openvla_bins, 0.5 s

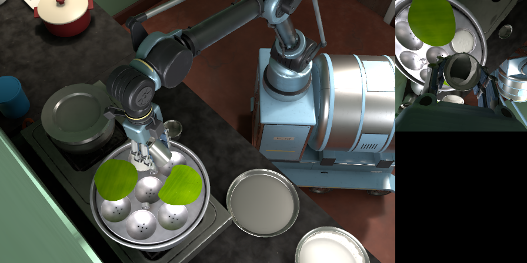R -113 48 1113, 10 56 82, 51 -74 44, 58. Camera 1317, -2 -51 -86

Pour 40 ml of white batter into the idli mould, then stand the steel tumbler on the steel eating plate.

135 126 124 146 102 143 43
